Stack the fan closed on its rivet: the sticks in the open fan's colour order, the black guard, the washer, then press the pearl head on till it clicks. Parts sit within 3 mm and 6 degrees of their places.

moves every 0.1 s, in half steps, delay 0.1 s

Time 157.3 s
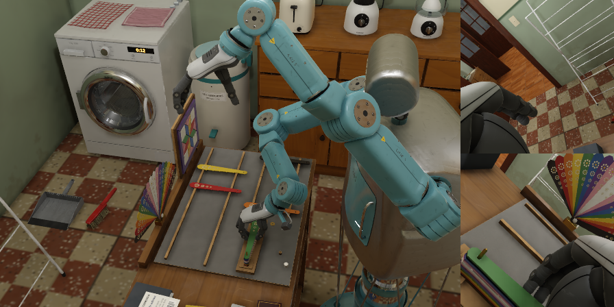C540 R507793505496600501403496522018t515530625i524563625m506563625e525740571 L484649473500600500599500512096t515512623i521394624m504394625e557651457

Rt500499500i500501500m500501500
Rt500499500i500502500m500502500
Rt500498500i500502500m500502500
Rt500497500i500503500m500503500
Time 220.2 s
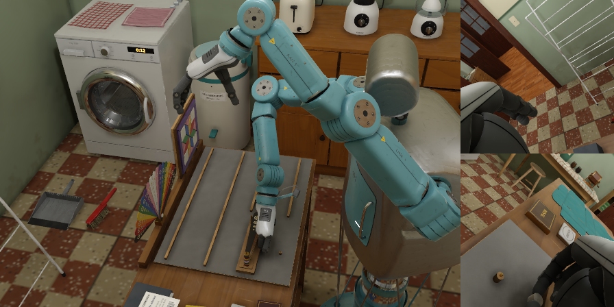C540 R518800501498600493474492404002t518534606i519557608m507543567e525720592 L484649473500600500599500512096t515512623i521394624m504394625e557651457

R501446498504552501500e507516507
R499456497503562502500e500524488
R496462492502564504500e492526468 Le498502496
R488472490503564502500e485528450
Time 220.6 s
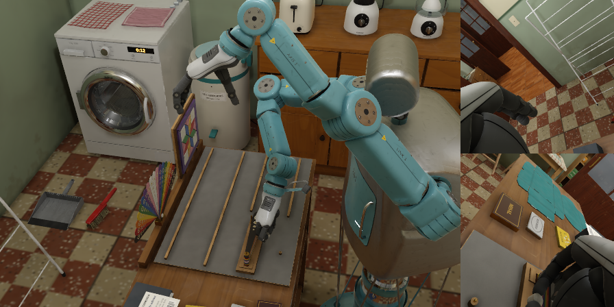C540 R518789501495600496443494418002t518534606i519557608m507544565e526723593 L484649473500600500599500512096t515512623i521394624m504394625e558650458

R480482482503564502500e482528433
R475492479503566502500e482528421
R474496478503566502500e485528414 Le500500500
R474500478503564502500e491528412
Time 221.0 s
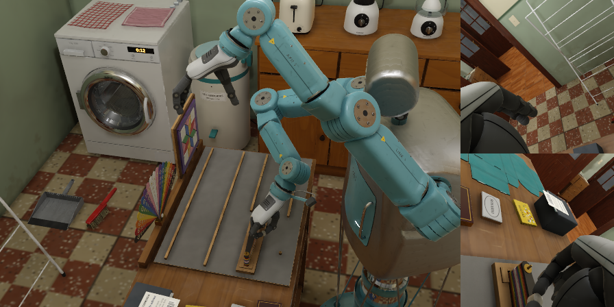C540 R514785498493600500412494453002t518534606i519557608m507544565e523729581 L484649473500600500599500512096t515512623i521394624m504394625e557651458

R472502477505564503500e496528411
R467500474505564503500e503524408
R465500470503564502500e508520407
R468504472503552502500e508514422 Le502500501
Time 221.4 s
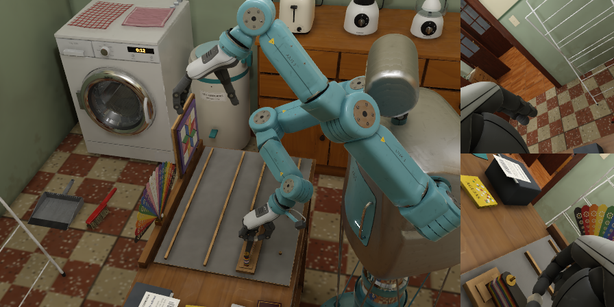C540 R508784493493600506400493498002t518534606i519557608m507544565e522734562 L484649473500600500599500512096t515512623i521394624m504394625e557651457

R475508479502532501500
R483510486502514501500
R490506493
hold
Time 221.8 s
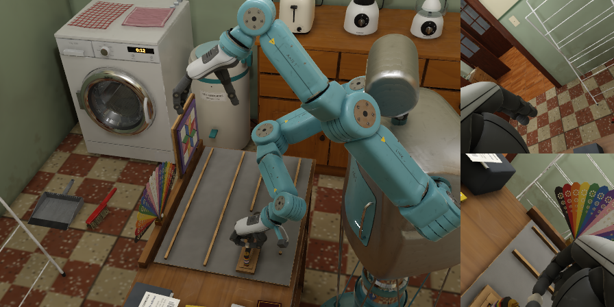C540 R502786488495599510403493524002t518534606i519557608m507544565e523736551 L484649473500600500599500512096t515512623i521394624m504394625e557651457

hold
hold
R498506499t501504498i501494497
R498514496t502511494i502488493m500500501
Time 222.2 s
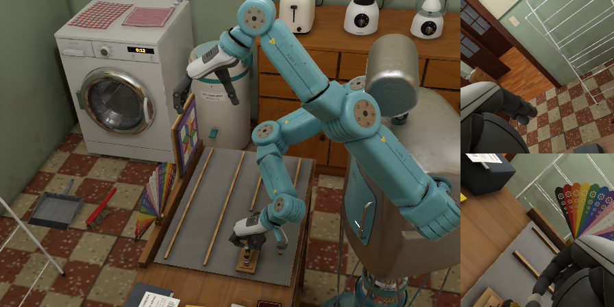C540 R502786488495599510403492524002t518534606i519557608m507544565e523736550 L484649473500600500599500512096t515512623i521394624m504394625e557651457

R499516497t503519489i504482488m499500500
R500512500t503521487i504481486m500500499
R500510500t502521487i504481487m500501498
R500508500t501518490i503484490m500500497
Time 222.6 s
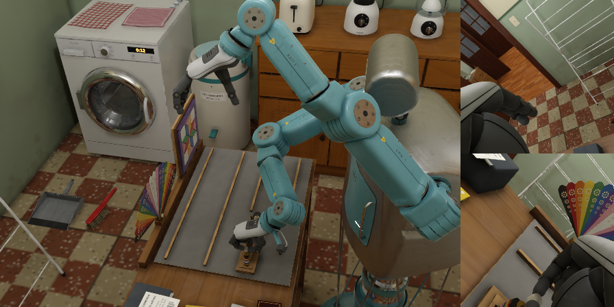C540 R502789488494599510403492524002t519534607i519557608m506544565e524738550 L484649473500600500599500512096t515512623i521394624m504394625e557651457

Rt500513493i502488493m500500497
Rt500511494i501490494m500501498
hold
hold
